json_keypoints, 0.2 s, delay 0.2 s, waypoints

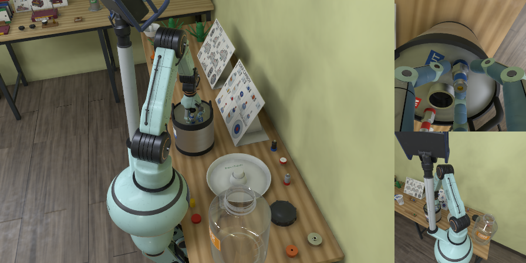R 207 398 237, 0 0 -100, -99 17 0, 32, tips 0 -24 146, 21 12 146, -21 12 146. Base. Camera 7 -1027 1460, 11 73 -67, 98 -21 -6
{"arm": {"points": [207.7, 397.8, 357.0, 233.0, 393.9, 236.9, 181.8, 402.6, 237.0], "thumb": [0.0, -23.8, 146.3], "index": [21.0, 12.0, 146.2], "middle": [-20.6, 12.1, 146.0]}, "base": [0.0, 0.0, 0.000]}

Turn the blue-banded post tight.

{"arm": {"points": [208.1, 398.1, 357.6, 228.5, 406.4, 237.6, 187.0, 391.3, 237.6], "thumb": [0.0, -19.8, 146.3], "index": [17.0, 10.0, 146.2], "middle": [-17.6, 10.1, 146.0]}, "base": [0.0, -0.1, 0.000]}
